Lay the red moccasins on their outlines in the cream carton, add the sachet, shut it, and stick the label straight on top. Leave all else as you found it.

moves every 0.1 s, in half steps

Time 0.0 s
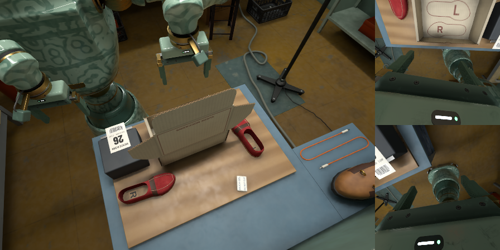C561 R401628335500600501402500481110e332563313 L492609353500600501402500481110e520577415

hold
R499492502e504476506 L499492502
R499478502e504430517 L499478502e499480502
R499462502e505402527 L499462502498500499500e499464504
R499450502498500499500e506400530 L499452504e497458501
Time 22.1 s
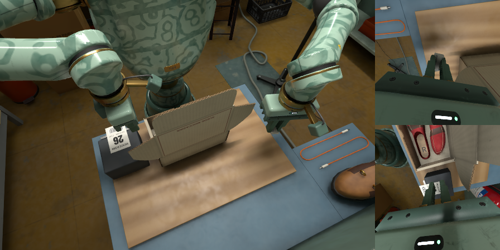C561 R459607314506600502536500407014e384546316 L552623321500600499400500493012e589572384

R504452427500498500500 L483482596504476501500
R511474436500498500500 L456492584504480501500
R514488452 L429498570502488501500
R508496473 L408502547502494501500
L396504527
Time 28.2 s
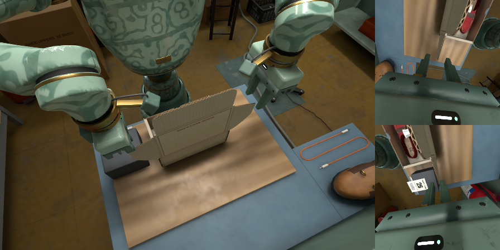C561 R462600298507600503537500407014e390545321 L535600326494600498463500593037e574571385

R520498475 L522498476 B485495500
R520500475 L518498475 B485495500
R518500475 L518500475 B484495500
R520500475 L520500475 B484495500
R521498478 L521500478 B485495500
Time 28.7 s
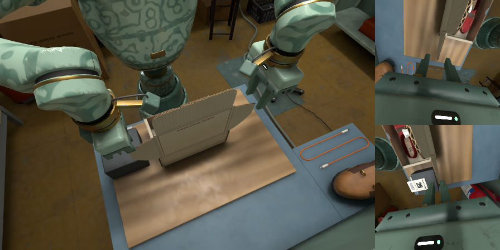C561 R462600298507600503537500407014e392546327 L535600326493600498463500593037e565571390

R519498477 L519498477 B486495501
R517500477 L517498477 B487495501
R517500478 L517500478 B487496500
R513498481 L516500480 B488496500
R514498484 L514498484e483506487 B489497500
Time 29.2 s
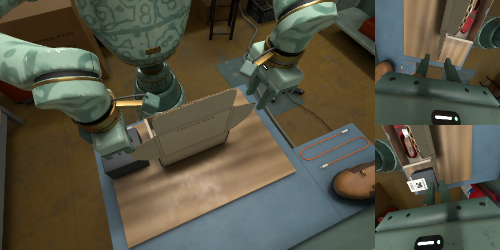C561 R462600298507600503537500407014e395547332 L535600326494600498463500593037e557570393

R512498485 L512498485e485504488 B490497500
R511500487 L511502487 B492497500
R509500488 L509500488 B493498500
R505500491 L505498491 B494498500
R504498495 L506498496 B496499500
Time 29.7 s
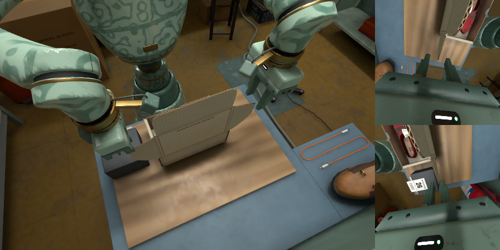C561 R462600298507600503537500407014e397548335 L535600326494600498463500593037e551571394

R503498497 L503498497 B498499500
hold
L500500500500502500500
hold
hold
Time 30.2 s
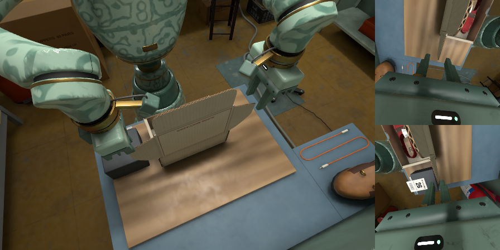C561 R462600297507600503537500407014e397548336 L535600326494600498464500593037e550570394

R501502503500500500503 L499502504500500500480
R503510503 L497510503
R505520504 L494518504
R507526505 L493526506
R507532505 L494532504
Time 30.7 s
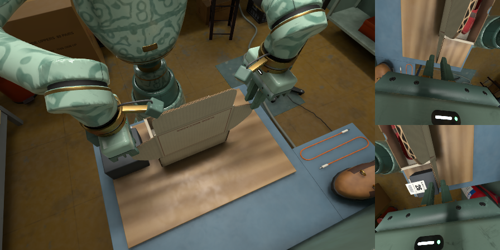C561 R463605298507600503537500407017e398550335 L534605327494600498464500593017e551573395

R505534504 L495536502
R501528503 L496530500
R499518502 L497522501
R499508502 L499512502
hold
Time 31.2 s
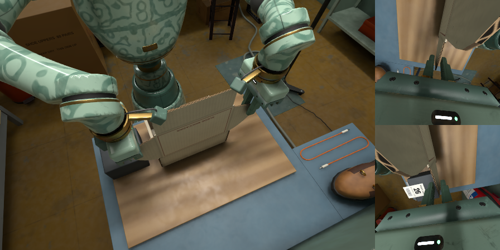C561 R464611298507600503537500407017e398554335 L533612327494600498464500593017e550578396

L499498502
hold
R500498500499500502493 L499498502500500500493
hold
L500498500500500500496
R499498502498500499497 L500498500500500500497
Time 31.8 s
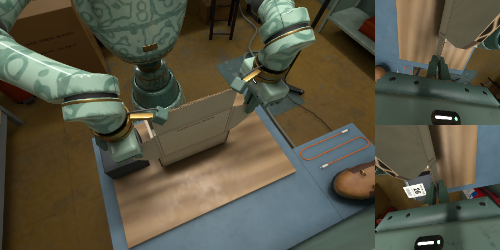C561 R464611298506600503537500407009e398554335 L533612327493600498464500593006e550578396

L499498502500500500497
R499498502501500498497
L499500502
L499500502500500500497
R499498502500502500500 L499500502500498500500
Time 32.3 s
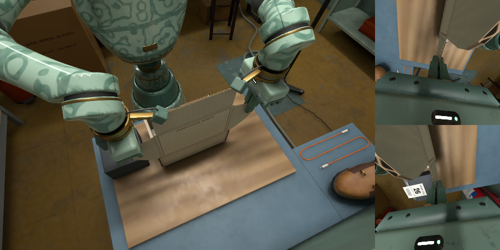C561 R464611298506600502537500407002e398554335 L533612327494600498463500593002e550578396

R499500504500508500500 L499500504500492500500
R497500507501516498500 L495500507500484500500
R497500514501528498500 L491498512500472500500
R497498518501540498500 L488498515500460500500
R498498523501548498500 L485498518500452500500
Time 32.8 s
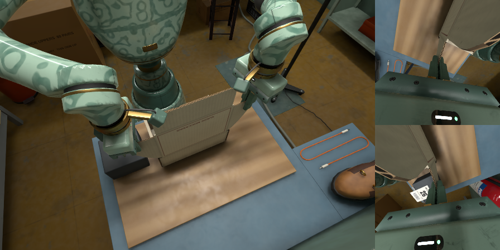C561 R463611302507600500512499401002e395552335 L532612330495600495441501580002e553578398

R501498526501552498500 L482498519501448503500
R503498527500554500500 L480500518501446503500e512496509
R505498526500556500500e499472504 L477498515501446503500e507494505
R507498526501556498500e502472505 L476498512502446501500e506488502
R512498526500554500500 L474498512501446503500e504484500
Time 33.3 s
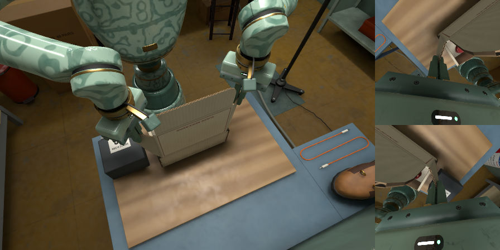C561 R463611307506600497465500406002e393546336 L527612333497600493411501545002e557576401

R514498525500554500500 L473498509501446503500e501484496
R517498523500554500500 L472498507501446503500e498482493
R518498522499552497500 L471498504501446503500e496484492
R519500522497552497500 L471498504499446502500e495486492
R519500524493552495500 L470500506495448502500
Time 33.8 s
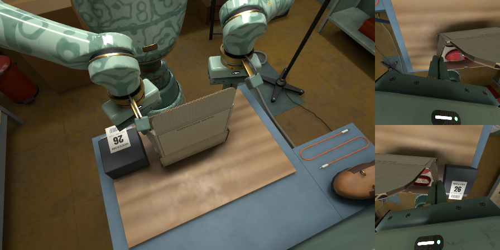C561 R468611314505600493420500440002e397540338 L520612335502600491401501489002e557572400

R518504526488550493500 L467504507489452500500
R515510527479544488500 L468510512479458499500
R510516529470534484500 L470516517470466495500
R503524533462522482500 L474524524462478492500
R496532535456512481500 L479530528457488488500
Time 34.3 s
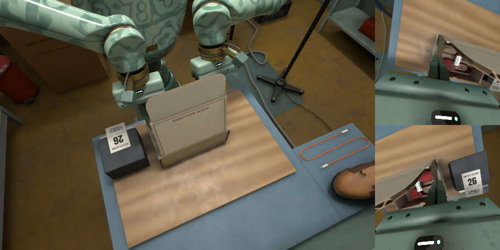C561 R469616321513593466404503471002e397532340 L514617339515593466410499457002e560574403

R492538533451504482500e516512497 L481538529452496484500
R493542530451500484500e515552482 L483542528451500482500e507564533
R495544524451498484500e520582475 L485542522453502482500e499542519
R497544520454498485500e521602478 L489542519455502483500e497568531
R501534515464498489500e518598485 L490534515464504487500
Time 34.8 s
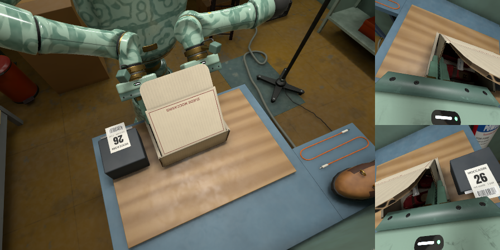C561 R467627327527565429405507470002e400547336 L511628345530565430410494456002e562589411

R502526511471498491500e512580492 L491526514474504490500
R502514505484500496500e507550498 L491512507487504495500
Re506518500
L493500502
hold
L493500502500504500526
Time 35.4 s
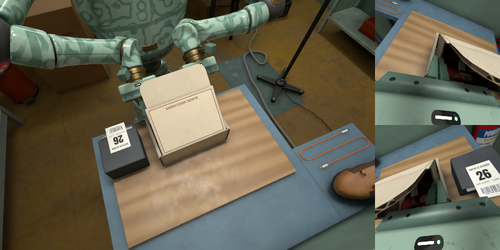C561 R467630329530558424405509469002e400558335 L511630346532557424410493457002e561595414

hold
R502500501
hold
L499498502
L496492509
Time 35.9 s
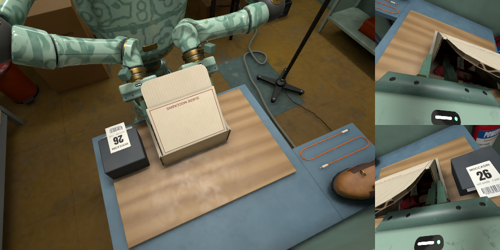C561 R467630329530558424405508469002e401558335 L510630347531557424409493458028e561595414

L494488517501500503500
L489486528501502513500
L489488536502504524500
L494496538503506537500
L499502536507510550500
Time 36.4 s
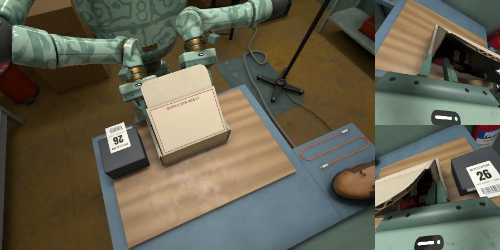C561 R467630329530558424405507469002e401558335 L508628353521562424410482460028e566594421

L507502533511512557500
L517498530513512562500
L528484521514514561500
L539468510514514559500
L543458499512510554500
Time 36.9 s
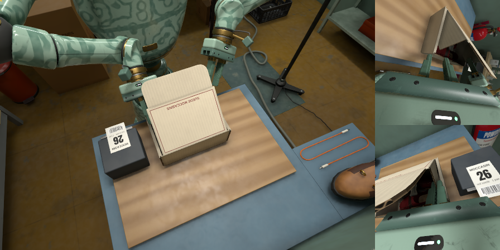C561 R467630329530558424405507469002e401558335 L514626361472570434431438463028e580579447

L541454488510508548500
L536456484508508546500
L529462481508508546500
L520468482508508546500e499512504
L507474488511508551500e494538498
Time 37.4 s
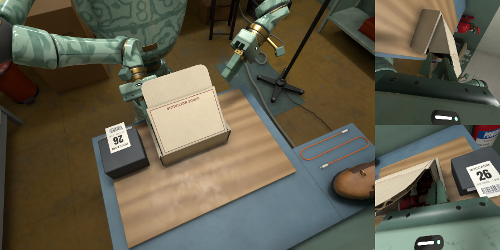C561 R467630329530558424405507469002e401558335 L522616358442558442458418461028e582572454

L496482494512510560500
L487486501513512562500e486558491
L478484509513512562500e479572492
L468480512514512561500e468590494
L458476510513514556500e456602492
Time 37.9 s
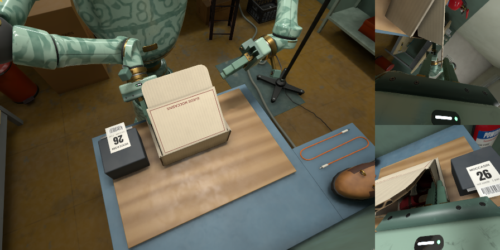C561 R467630329530558424405507469002e401558335 L519611357414523454502412452028e577590453

L452478503512512543500e453592489
L448484496509508527500e457572484
L450488490505504515500e464552482
L458494486e470536482
L470498489e477526487
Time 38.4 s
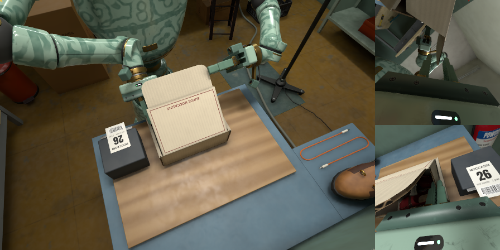C561 R467630329529558424405507469002e401558335 L505606356407500462523420444028e567608448

L483500494e486518493
L494500498
hold
hold
R500500500500500500540 L500500500500500500493
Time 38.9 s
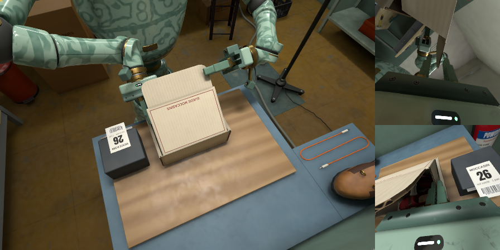C561 R467630329529558424405507469002e401559335 L503606355407500462523420444028e565611447

R500500500500500500540e492514499 Le492508499
R499498502500500500540e485520499 L503500499500502500493
R495494507500500500540e485518499 L505500498e491510495
R486488516504498501540e475514499 L504500500500502500493
R474484524509496505532e456514498 L504500500500502500500
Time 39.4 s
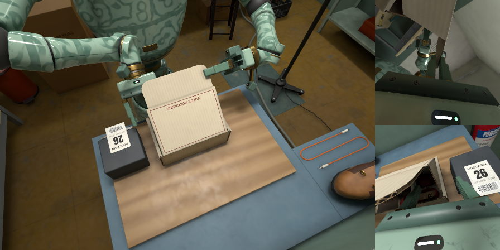C561 R465628331530560425406507468102e397562335 L504606354407500464522420444009e563613446

R454484521517492511500e423502499 L503498499500502500497
R437486515530486516500e391480506 L502500501500502500500
R430486493542478520500 L500500500500500500497
R432484470545470521500 L500500500500500500500
R453476448544466519500
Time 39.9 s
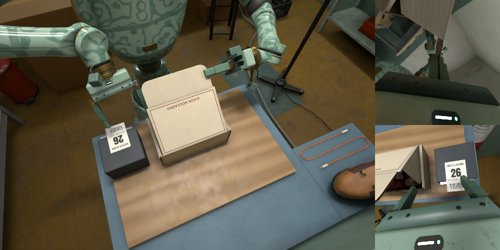C561 R448624329529585455413504451108e368555339 L505606354406500465521420444002e563612446

R479468430542466514500 L499500502
R510466421536464507500 L499504504496500499500
R535468423530462499500 L499510508491500496500
R562478438529460492500 L498520512483500494500
R585488455528460487500 L494530517476500491500
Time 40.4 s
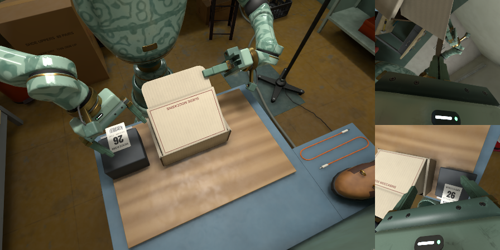C561 R457616310538592496435524428108e367551339 L504609356407500464518414452002e562614447

R602500474526462482500 L495536519470500489500
R609510489524464475500 L496540518468500488500
R609522506523470472500 L494536515470500489500
R607532521521474474500 L496530511474500490500
R601538533518478475500 L498514506481500493500
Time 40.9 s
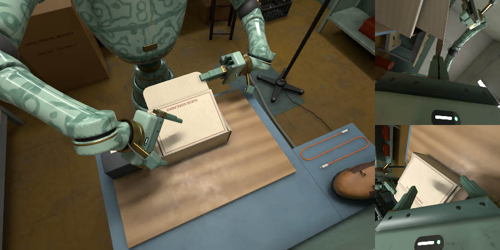C561 R483619309554580526464550421108e394566335 L502618360407500465509404475002e556619452

R592538541515482476500e584576516 L501496498489500496500
R573534538513488481500e568570523 L504476491496500499500
R552530532509492486500e552552521 L506464485503500503500
R528518521505496493500e529530515 L506462483507500505500
R513508511e512516507 L506466483505500504500
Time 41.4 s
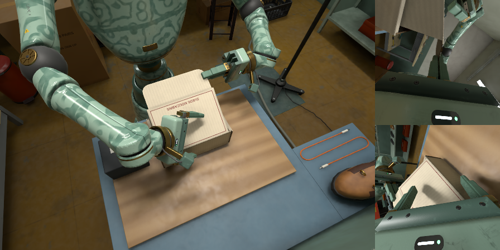C561 R501627317562567541481564425108e411581340 L504611357406500465509404474002e558618449

L505474487503500503500
R499500502 L503484493
hold
hold
R499502502500498500500 L500496500498498499500
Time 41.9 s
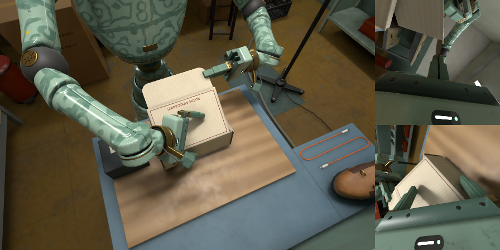C561 R501627317562567541481564425108e411582340 L504609355406500465510405472002e559616447

hold
hold
R499500502 L500498500492500499500
R500500500 L501500498486500497500
R503500499499502502500 L502502494479500494500
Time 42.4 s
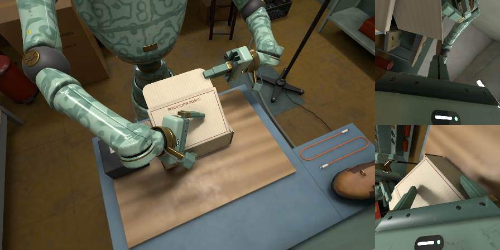C561 R502627317562567542481564426108e412582340 L505609355406501465508403477002e559617446

R503498499 L504504491472500489500
R503498499502502501500 L504508491463498486500
R503498499 L503510493457498484500
L502514494451500482500
R500498500499500502500 L502518494448500480500
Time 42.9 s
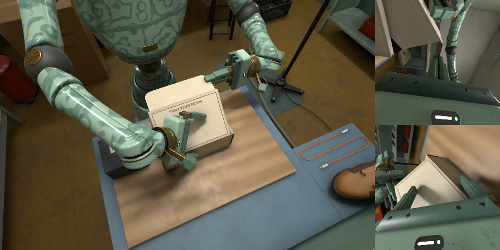C561 R502627316562567542480565427108e413582340 L506612353406500465494401514002e554620444

R500500500 L502520494446498480500
L502520494444498479500
L503518493444500479500
L504518491446500478500
L502516488450498479500
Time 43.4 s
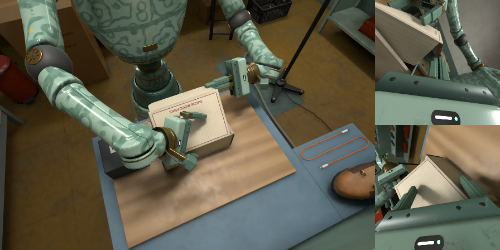C561 R502627316562567542479565427108e414581340 L507618350406500465477423560002e547625441

L502514488453498482500
L502510490464500487500
L502504494476500491500
L500500500491498496500
L499496504507498503500
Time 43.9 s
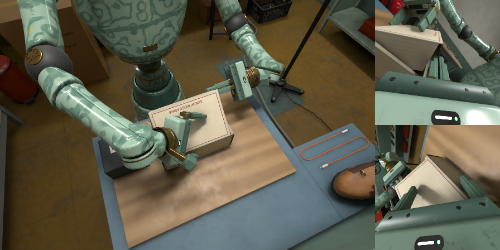C561 R502627316561567542479565427108e414582340 L507620348407500464471441575002e543627439

L497490507524500511500
L496486509535500515500
L496482511544500519500
L495478513550500521500e519490511
L496476511552502521500
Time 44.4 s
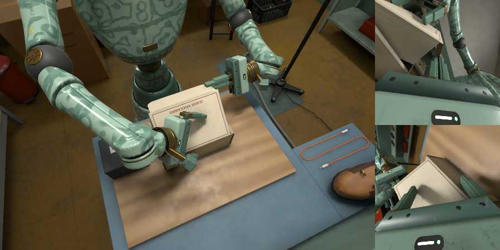C561 R502627316562567542479565427108e414581340 L506616351407501464482412544002e548625442

L496476509550502521500
L498476506548500520500
L499478504544500519500
L499482502531500514500
L499488502520500510500
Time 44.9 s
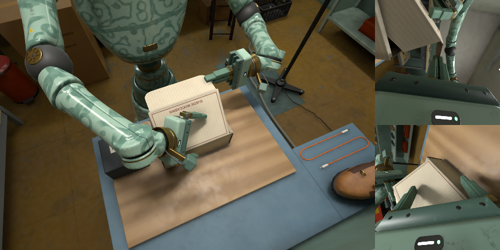C561 R502627316562567542479565427108e414581340 L506611352407501464496400508002e554620444

L499492502
L499496502501500503500
hold
hold
L500500500500500500540
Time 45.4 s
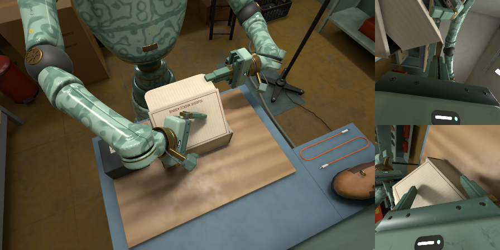C561 R502627316562567542479565427108e414581340 L506610352407500464499400503003e555620444

L500500500500500500540
L500498500500500500540
L499498502500500500534
hold
hold
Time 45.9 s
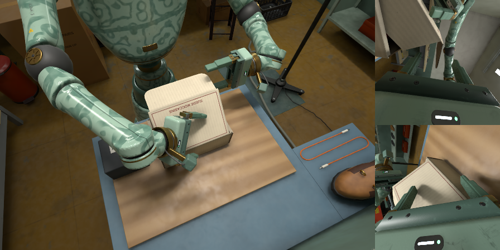C561 R502627316562567542479565427108e414581340 L506610352407500464498400503076e555619444

L504498501
L513496505
L520492516497502497500
L522490527495504490500
L509490540491510479500
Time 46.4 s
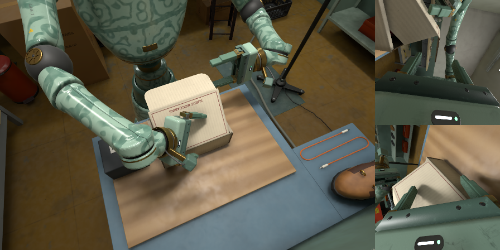C561 R502627316562567542479565427108e414581340 L510609356406505466493400506076e558617446

L486490548485516467500
L463486552479524458500
L448482553477530453500
L439482548476534450500
L437480538475538452500
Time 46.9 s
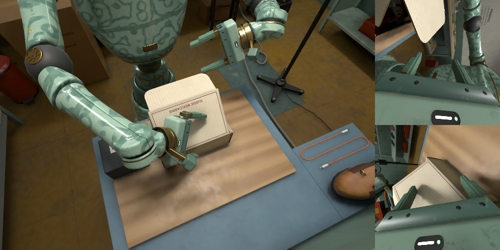C561 R502627316562567542479565427108e414581340 L500605369408535484461412529076e565609445

L440480524476542455500
L444480513480544456500
L451486501481546459500
L456490492482550461500e471450389
L461496483486550463500e459448393
